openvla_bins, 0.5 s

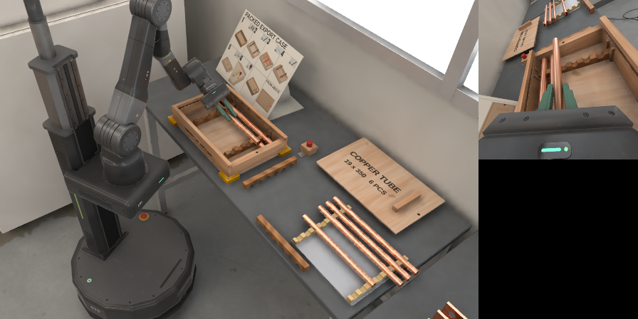R -31 -164 1776, 62 79 0, -78 61 -16, 18. Base. Camera 1225, 3 -71 -70

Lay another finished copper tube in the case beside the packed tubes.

126 153 154 129 128 128 1 128 128 128
